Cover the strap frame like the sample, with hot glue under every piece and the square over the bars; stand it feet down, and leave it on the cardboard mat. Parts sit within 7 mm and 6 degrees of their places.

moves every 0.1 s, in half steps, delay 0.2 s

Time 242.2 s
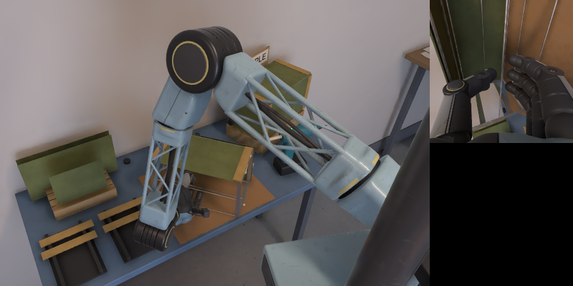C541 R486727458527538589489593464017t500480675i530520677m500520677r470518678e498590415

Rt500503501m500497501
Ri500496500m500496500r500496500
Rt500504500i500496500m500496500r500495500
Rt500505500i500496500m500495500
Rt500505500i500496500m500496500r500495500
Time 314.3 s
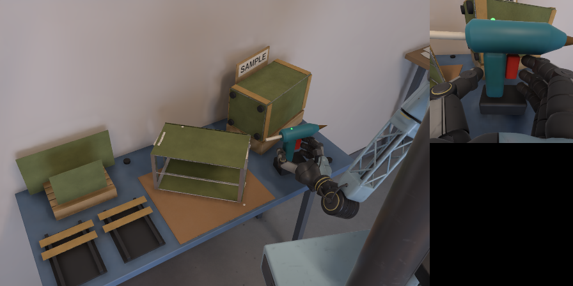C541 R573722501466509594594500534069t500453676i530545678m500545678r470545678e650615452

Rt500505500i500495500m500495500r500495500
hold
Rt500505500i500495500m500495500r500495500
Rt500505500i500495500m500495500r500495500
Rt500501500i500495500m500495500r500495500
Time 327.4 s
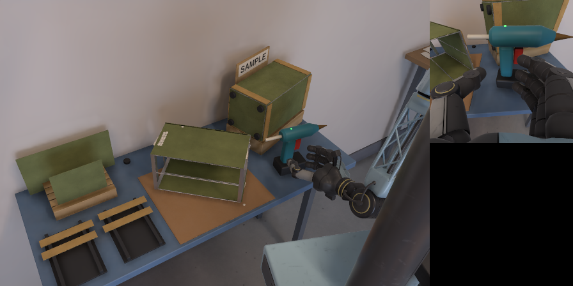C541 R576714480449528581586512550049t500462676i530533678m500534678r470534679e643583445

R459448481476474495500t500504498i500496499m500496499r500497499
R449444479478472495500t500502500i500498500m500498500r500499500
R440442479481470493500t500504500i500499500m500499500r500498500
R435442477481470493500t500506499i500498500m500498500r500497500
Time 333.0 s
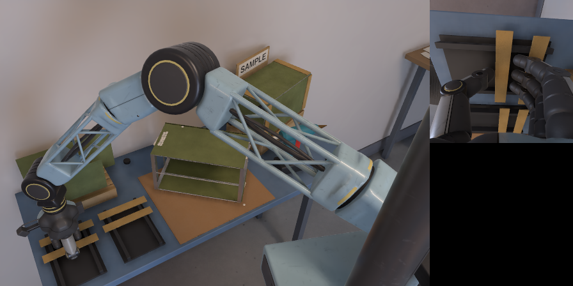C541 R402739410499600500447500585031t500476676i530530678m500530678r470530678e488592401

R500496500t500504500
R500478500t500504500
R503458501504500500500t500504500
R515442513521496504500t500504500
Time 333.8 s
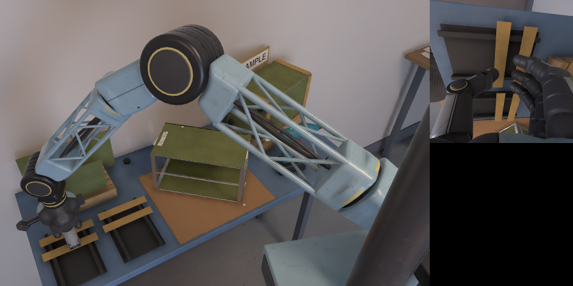C541 R405728413497599515444486582023t500484676i530530678m500530678r470530678e490579392

R587408601527468468500t500504500e541440493
R590400602517464459500t500499500e549446522
R591402604506464455500t500502499i500498500m500498500r500498500
R589416605493468459500t500501500i500499500m500499500r500499500
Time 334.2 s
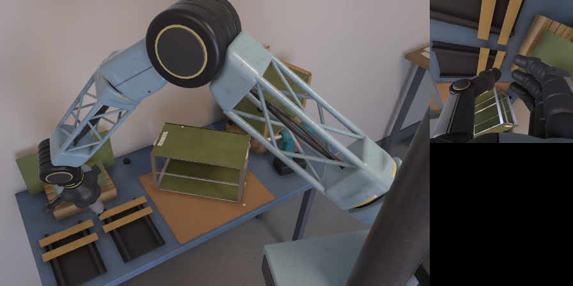C541 R423707435505591541424477560018t500489676i530530678m500530678r470530678e499560385

R586434602484470464500t500503500i500496500m500496500r500496500
R584452603479474472500i500496500m500496500r500495500
R578474601476480480500i500496500m500496500e555498574
R576486600472484486500i500496500m500496500r500495500e552508575
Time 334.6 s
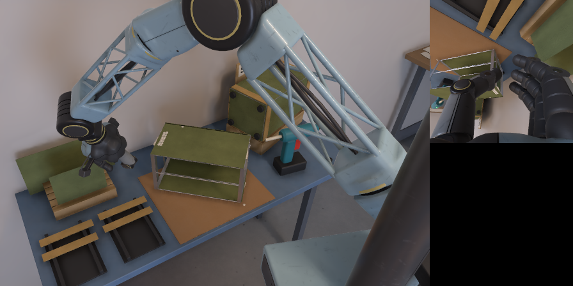C541 R442691456520590538408503540015t500490675i530527678m500528678r470527678e513554399

R572500597469486494500i500496500m500496500r500495500e545514570
R570512596466488502500i500496500m500496500r500495500e536520560
R559522583461490511500i500496500m500496500r500495500e536528565
R546528567458492519500i500496500m500496500r500495500e545534574
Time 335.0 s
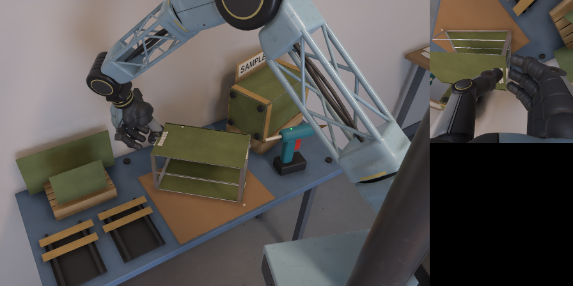C541 R456689475523594524405516527009t500491675i530523678m500524678r470522678e521555411

R528520542471496518500i500496500m500496500r500495500e535526554
R512508517i500496500m500496500r500495500
Ri500496500m500496500r500495500
Ri500496500m500496500r500495500
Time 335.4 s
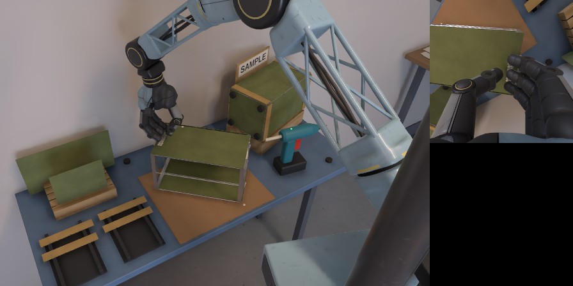C541 R466694489513599499402513518005t500491675i530519678m500519678r470516678e529561424

Ri500496500m500496500r500495500
Ri500495500m500496500r500495500
R505488496499510503500t500493500i500499500m500499500r500503500
R517462488495534509500t500489500i500505500m500504500r500508500
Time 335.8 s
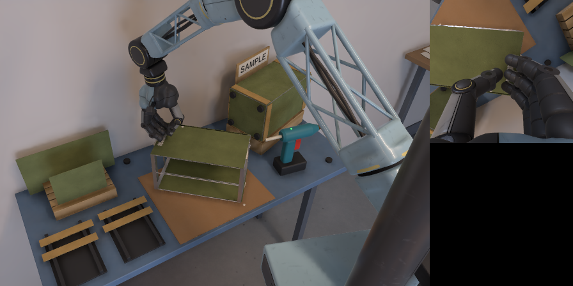C541 R466694489512599498402512518000t500491675i530514678m500514678r470510678e529561424

R535434480492552517500t500487500i500509500m500508500r500512500
R550414471493552519500t500487500i500511500m500511500r500512500
R561406466494546520500t500487500i500512500m500512500r500512500
R571406463492540521500t500487500i500512500m500512500r500512500
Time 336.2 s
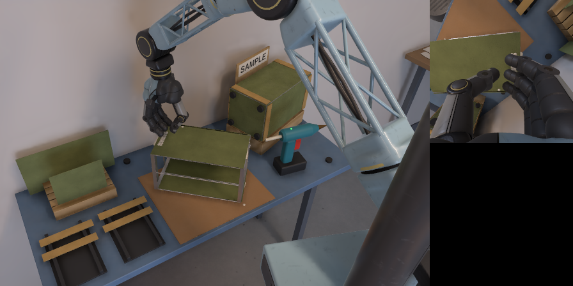C541 R471684486502600493410505543014t500481675i530518678m500518678r470518678e540550420

R579406466493536523500t500487500i500512500m500512500r500512500
R588410471494536525500t500488500i500512500m500512500r500512500
R594412471494536525500t500488500i500512500m500512500r500512500
R603422475492534526500t500488500i500511500m500511500r500512500e589436420
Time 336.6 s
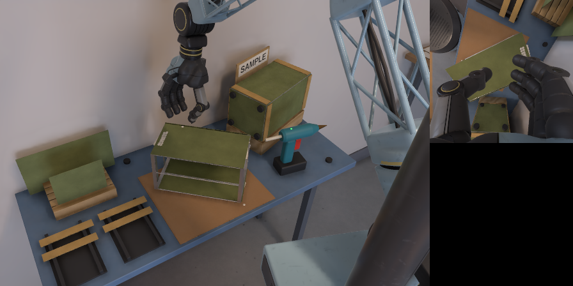C541 R486664479484598491426494567043t500466676i530532678m500532678r470532678e561531407

R608430482493534527500r500508500e581448422
R609446488493534529500e576460430
R610462492492532530500
R611478498492532530500
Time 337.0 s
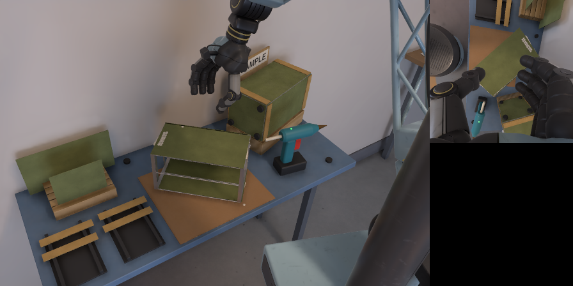C541 R507648474463593494448484584066t500455676i530544678m500544678r470544678e580519390

R611498503492534530500
R613514506492534532500
R616536509493536534500
R616560509493540534500
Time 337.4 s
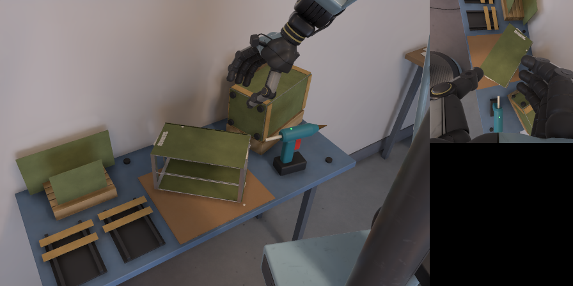C541 R531644474442581502475480595068t500453676i530544678m500545678r470545678e591516384

R608582511495542533500
R597598511494542531500
R581602509497538528500
R566598505500534524500
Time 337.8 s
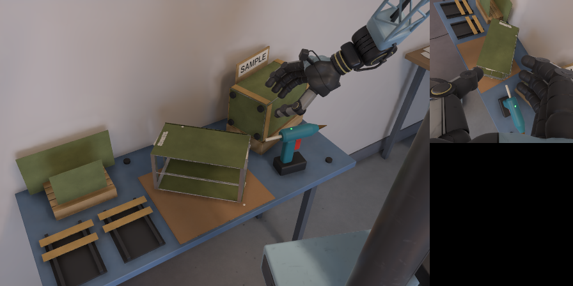C541 R555658477426565519509482598068t500453676i530544678m500545678r470545678e605522397

R555592501501532522500
R545588502501532517500e564570579
R538584501501530517500
R532580499503528516500
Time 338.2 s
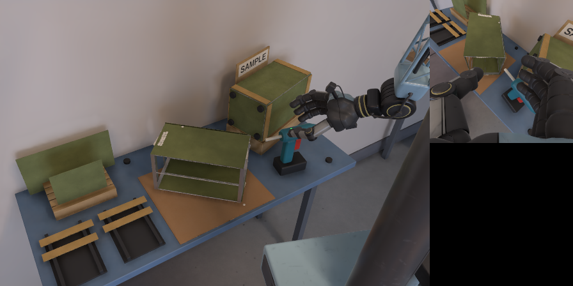C541 R567676478423552536534486593068t500453676i530544678m500545678r470545678e618532411

R528574498505528515500
R522570499505528515500
R519570498504528514500
R519568498506528513500
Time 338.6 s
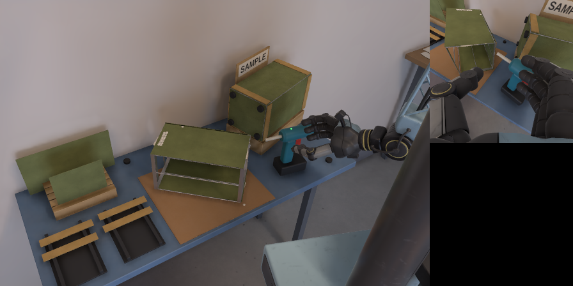C541 R576695479427541555557491582068t500453676i530544678m500545678r470545678e635555430

R513558499508528514500
R509552500508530514500
R507550501510530513500
R504548500511530515500
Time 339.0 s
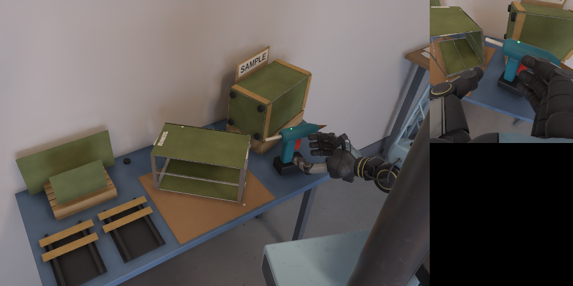C541 R579707479435532569571493570068t500453676i530544678m500545678r470545678e644572438

R501538502513532514500
R498528505516534515500
R496524506517534514500
R496520506514526511500
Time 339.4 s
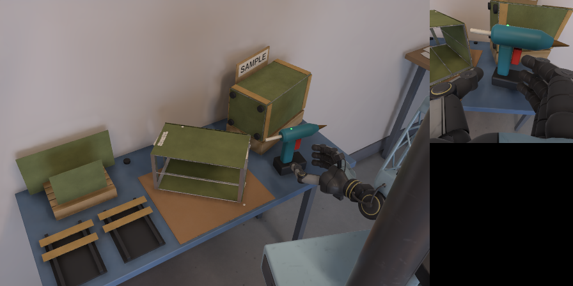C541 R581717480450520584586497552068t500453676i530544678m500545678r470545678e653597446

hold
hold
hold
R500500500
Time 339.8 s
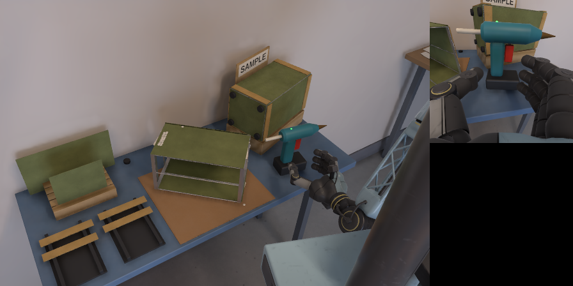C541 R580721481465509593594499535068t500453676i530544678m500545678r470545678e656616449

R494502516
R484504542500502500500
R475504562
R473506567
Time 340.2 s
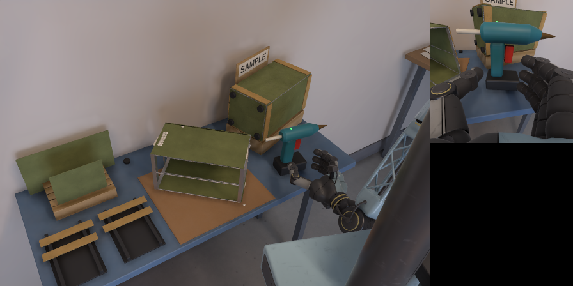C541 R580721482465509593594500535068t500453676i530544678m500545678r470545678e656616449

R479504560
R484504547e489498505
R488502532
R493502519
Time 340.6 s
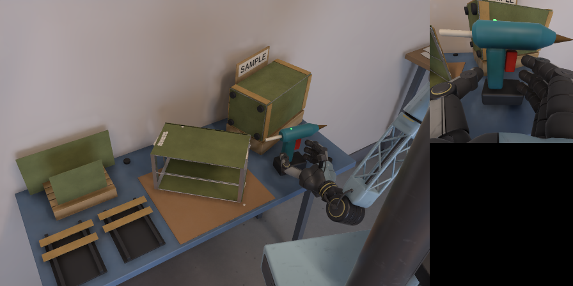C541 R575722496466508594594500534068t500453676i530544678m500545678r470545678e651615452

R496500511
hold
R500500500
Rt500502500i500498500m500498500r500498500
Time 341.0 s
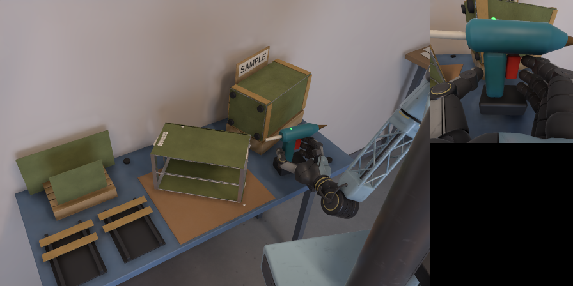C541 R573723501466509594594500534068t500453676i530544678m500545678r470545678e649615453

Rt500505500i500495500m500495500r500495500
hold
Rt500505500i500495500m500495500r500495500
Rt500505500i500495500m500495500r500495500
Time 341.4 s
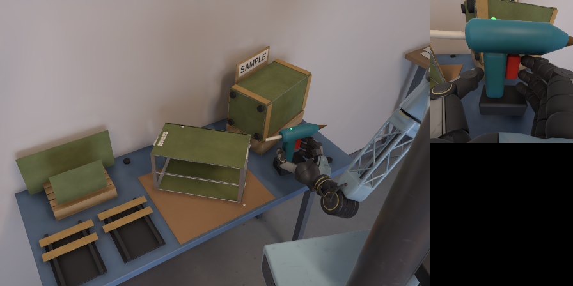C541 R573723501466509594594500534062t500456676i530541678m500541678r470541678e649615453

Rt500499500i500500501m500500501r500495500
Rt500499500i500501500m500501500r500495500
Rr500495500
Rr500495500
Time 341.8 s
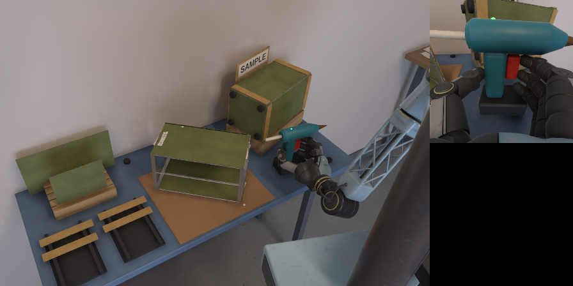C541 R573723501466509594594500534061t500457676i530541679m500541679r470536678e649615453

Rr500495500
Rr500495500
Rr500495500
Rr500495500
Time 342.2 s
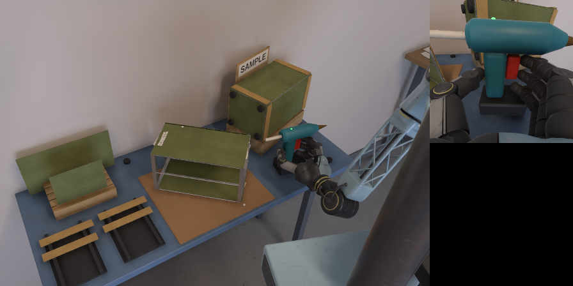C541 R573723501466509594594500534061t500456676i530541678m500541678r470530678e649615453

Rr500495500
Rr500495500
Rr500495500
Rr500495500
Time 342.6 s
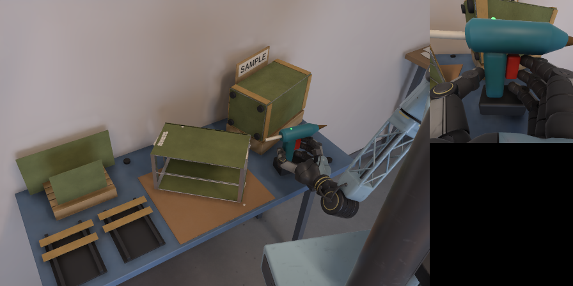C541 R573723501466509594594500534061t500456676i530541678m500541678r470525678e649615453

Rr500495500
Rr500495500
Rr500495500
Rr500495500
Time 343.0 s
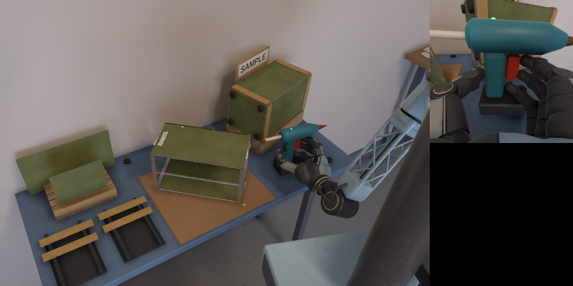C541 R573723501466509594594500534061t500456676i530541678m500541678r470519678e649615453

Rr500495500
Rt500502500i500499500m500499500r500499500
Rt500506500i500497500m500497500r500498499
Rt500509498i500495499m500495499r500496497
Rt500510498i500495499m500495499r500495497
Rt500510498i500494499m500494499r500493498
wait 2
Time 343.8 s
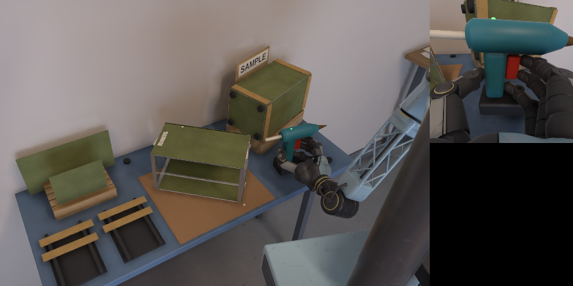C541 R573723501466509594594500534057t500459676i530539678m500539678r470516678e649615453

hold
R500484500
R502470499501496502500
R504462498507478501500e489448494
R505464498513456501500e490442492
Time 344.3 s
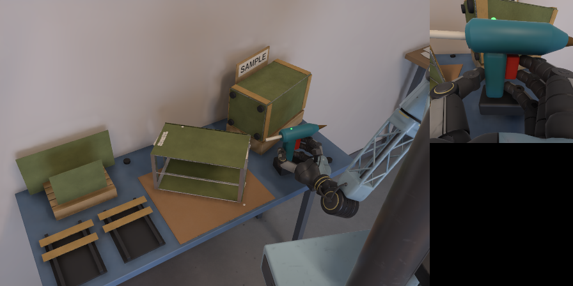C541 R573721501465509593594500535056t500459676i530538678m500538678r470515678e650612452

R507466497513444501500e500444485
R510468493509440500500e501448482
R509462487504438498500e490436483
R505456482496436495500
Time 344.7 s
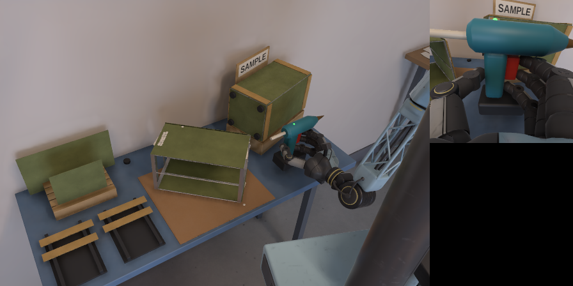C541 R574714500438502578578497562056t500459676i530538678m500538678r470515678e649600450

R497440479485438491500e471406476
R487426477475442489500e455392472
R473412479466450489500e454388461
R458404480460460489500e447390456
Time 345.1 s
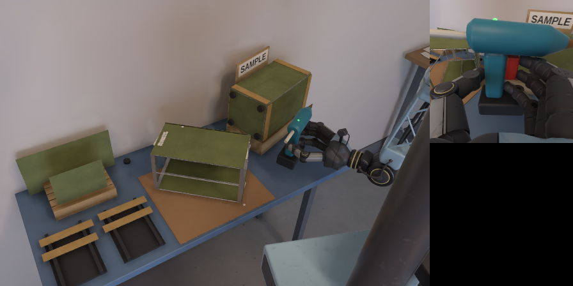C541 R573703495410509543543500590056t500459676i530538678m500538678r470515678e642581445

R445398481456468489500
R426394483451474489500
R409398484448480491500
R400404484447486493500
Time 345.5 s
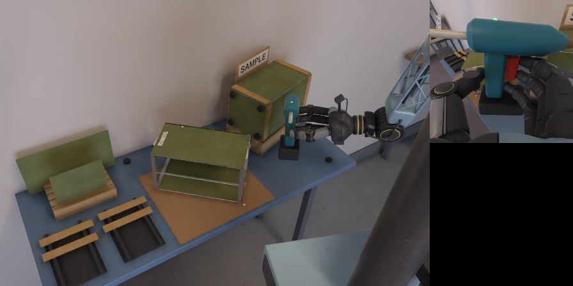C541 R566687491404523515520523595056t500459676i530538678m500538678r470515678e632563438

R394414484450492496500
R385426484451496498500
R380438482452498500500
R378450483452500502500
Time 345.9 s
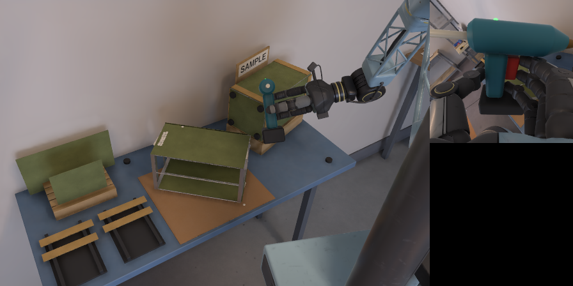C541 R545667487405530494513557581055t500459675i530538678m500538678r470515679e613547431

R375460482452504502500e439494501
R372472479455506503500r500492497e440502507
R368484476456506505500e446510516
R370496475457508506500e452520524
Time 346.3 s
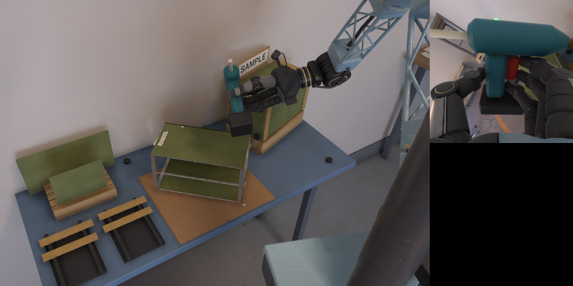C541 R514655482405525483513584552055t500460675i530539678m500538678r470516679e596543429

R372508474459510507500e452530530
R371518473462512508500e452540535
R378528472463514510500e455548540
R392536474466514511500e458554543
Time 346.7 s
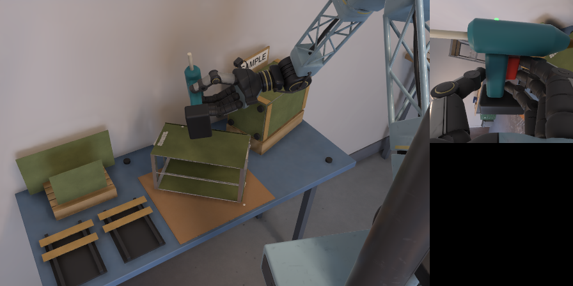C541 R489655477403517481512596526055t500460675i530539678m500538678r470516679e588547433

R413540478470516511500
R436540480474516512500
R464532488482514508500r500490496
R487516495
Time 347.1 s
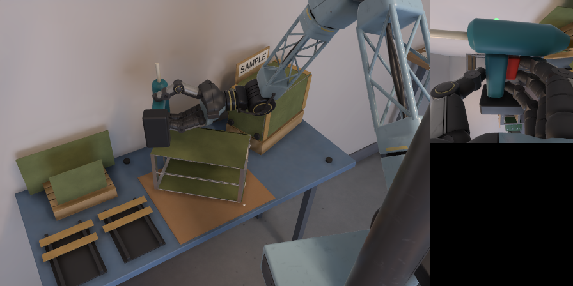C541 R465662472401505487505600500054t500460675i530539678m500538678r470516679e579558442

hold
hold
hold
R503506503498500501500t500510498i500494499m500495499r500489496
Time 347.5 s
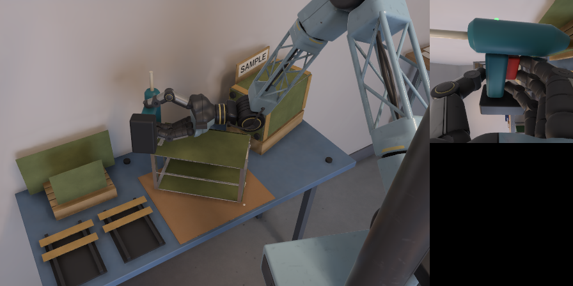C541 R460666470400501493501600492054t500461675i530539678m500538678r470516679e577564446

R507512510t500519495i500489498m500490498r500485493
R511510528t500525493i500486497m500487497r500482492
R511502543i500486497r500481492
R511498550t500524493i500486497m500487497r500477490
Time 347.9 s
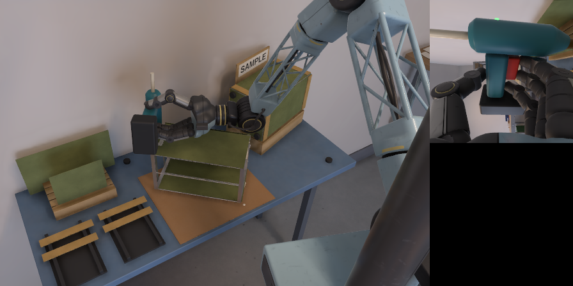C541 R461668471400501493501600491053t500462675i530538678m500538678r470517679e577565447

R510498552i500487498m500488498r500475490
R511498554m500489498
R511496548i500489498
R507496530e497506503
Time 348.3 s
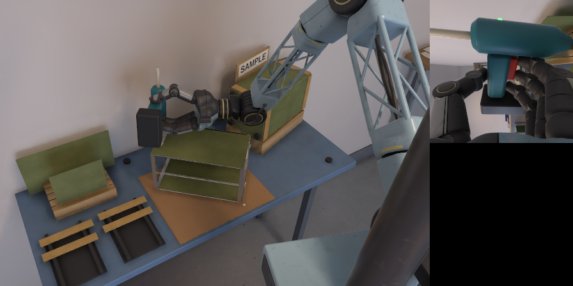C541 R463668481400501493501600491046t500464675i530534677m500533677r470518679e579568450

hold
hold
hold
R502494499t500520494i500491498m500492498r500480492
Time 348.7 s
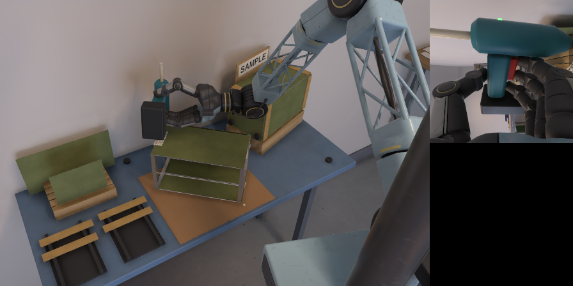C541 R464668488400501493501600491046t500464675i530534677m500533677r470518679e579570451

R500490500t500516496i500493499m500495499r500482494
R500478500t500513497i500495499m500496499r500484494
R507468501502502499500t500511498m500497499r500485495
R535460504517506494500t500509498i500494499r500485495
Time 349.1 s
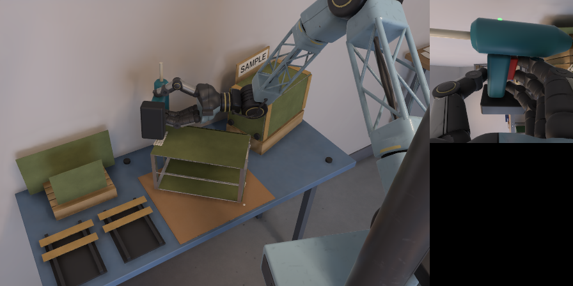C541 R464668488400501493501600491046t500464675i530535677m500534677r470518679e579570450

R570460508533510490500t500508498i500494499m500495499
R603464515542510486500
R627470519544510485500t500508498i500494499m500495499r500485494e545430444
R648476521546510486500e551436444
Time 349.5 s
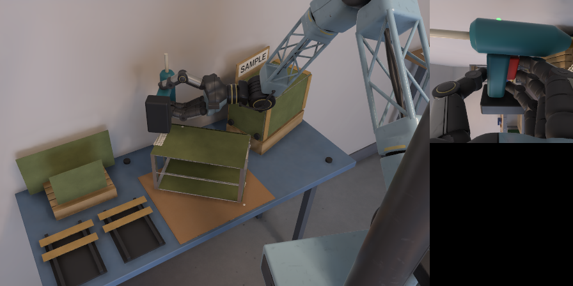C541 R474660490400507499507599508051t500462675i530537678m500537678r470517679e586556441

R662482519550510484500
R671496519552512483500t500508499m500496500r500486495
R673510518554514484500
R669528516556516483500i500495499
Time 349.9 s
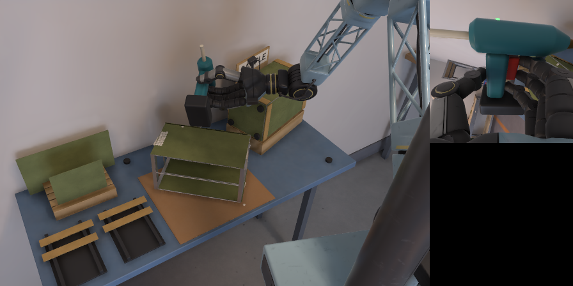C541 R502656494402516510519591537052t500461675i530537678m500537678r470516679e595546432

R663542512554520484500r500487495e561508499
R646560508552524483500e557524514
R629572508548528485500r500488496e557542529
R608584506544532485500e540558545
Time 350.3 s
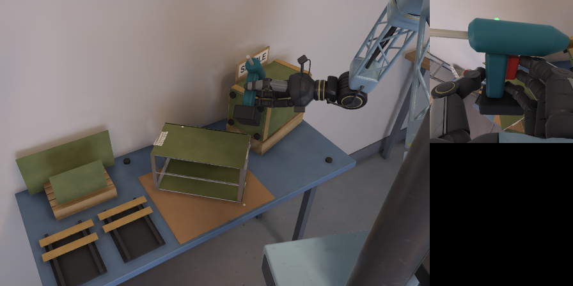C541 R538661498407520530535566566054t500460676i530538678m500537678r470515678e608543428

R591592503540536482500e527570556
R571596501536540482500
R550594499529542482500
R535592500526542484500
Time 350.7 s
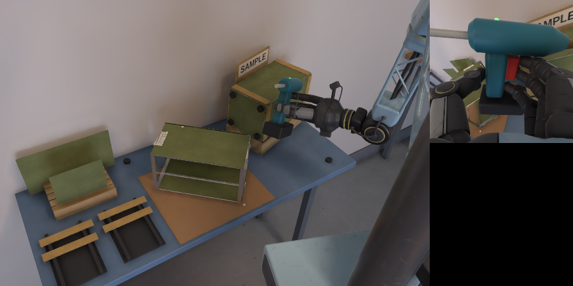C541 R563679500419516557558536573054t500460676i530538678m500537678r470515679e618554436

R522590499521540484500
R511588500517542484500
R503582497514540483500
R496574495510532484500
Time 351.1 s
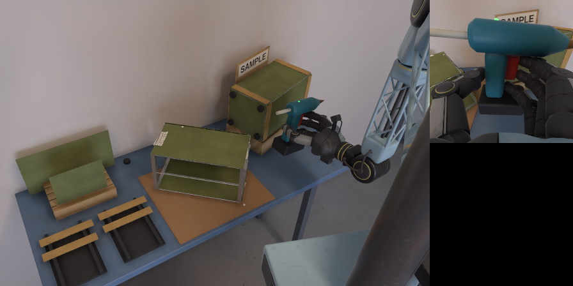C541 R573701501445511583584511554054t500459676i530538678m500537678r470515679e621581453

R495562498507522490500e513590529
R496550500503512497500e547574512
R499540498t500511498m500496499r500491496e547560503
R499532498e528540503
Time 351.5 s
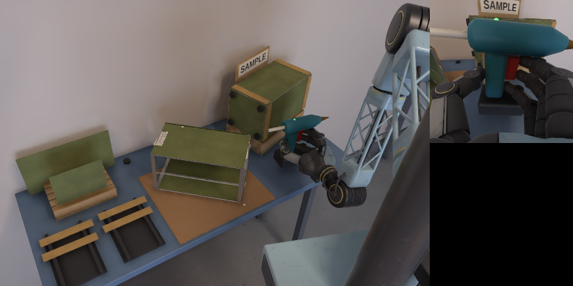C541 R573716501465509593593500535055t500459676i530538678m500537678r470514679e624601460

R497524499t500507499i500497500m500498500r500494498
R500514500t500501500i500499500m500499500r500499500
Rt500499500i500501500m500501500r500501500
R502504499
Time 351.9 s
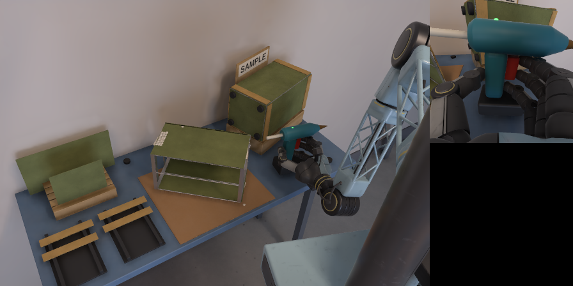C541 R573722501465509593594500535055t500459676i530538678m500537678r470514678e627607460

Rt500501500i500501500m500501500r500501500
Rt500501500i500501500r500501500
Rt500497500i500504500m500504500r500504500
Rt500493500i500508500m500508500r500510500
R500502500t500489499i500510500m500510500r500516500
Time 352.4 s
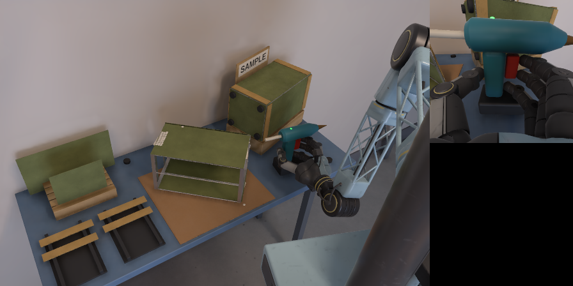C541 R573723501465509593594500535061t500456676i530540678m500540678r470516679e627608461

R502504499t500492500m500506500r500517500
R504504498t500497500i500503500m500502500r500515500
R506502493t500501500i500499500m500499500r500513500
R508502479t500503500r500512500e522508495
